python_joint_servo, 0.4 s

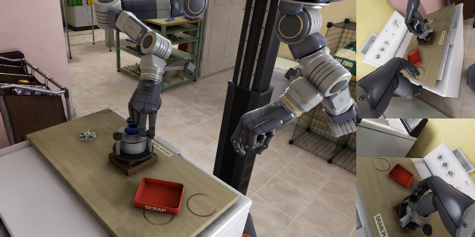R joints 21 81 -99 98 50 -57 54, 475 42 141, 0 0 -100, 81 59 0, 14, tips 16 32 124, 25 62 126, 4 59 124, -9 40 60, -21 40 54. L joints 93 42 -68 117 73 -95 -35, 366 295 171, 0 0 -100, -71 70 0, 27, tips 15 -26 124, 24 -68 125, 6 -68 125, -10 -40 66, -21 -39 59. Torso joints 724. Base. Camera 913 550 567, -64 -59 -49, -71 70 7
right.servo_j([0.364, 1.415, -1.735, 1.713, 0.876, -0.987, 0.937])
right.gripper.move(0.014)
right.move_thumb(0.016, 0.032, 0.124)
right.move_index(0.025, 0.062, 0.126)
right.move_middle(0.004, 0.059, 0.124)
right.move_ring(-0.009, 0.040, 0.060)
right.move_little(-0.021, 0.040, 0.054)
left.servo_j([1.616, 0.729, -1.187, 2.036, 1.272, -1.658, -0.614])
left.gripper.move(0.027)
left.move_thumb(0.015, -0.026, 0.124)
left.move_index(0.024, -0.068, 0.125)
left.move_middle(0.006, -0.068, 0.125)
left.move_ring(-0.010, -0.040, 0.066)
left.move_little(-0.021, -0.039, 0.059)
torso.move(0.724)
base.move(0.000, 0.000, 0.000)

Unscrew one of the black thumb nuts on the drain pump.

right.servo_j([0.365, 1.415, -1.734, 1.714, 0.879, -0.988, 0.936])
right.gripper.move(0.000)
right.move_thumb(0.016, 0.055, 0.116)
right.move_index(0.021, 0.047, 0.120)
right.move_middle(0.005, 0.050, 0.120)
right.move_ring(-0.010, 0.041, 0.056)
right.move_little(-0.021, 0.042, 0.051)
left.gripper.move(0.028)
left.move_index(0.024, -0.069, 0.125)
left.move_middle(0.007, -0.069, 0.125)
left.move_little(-0.021, -0.040, 0.059)
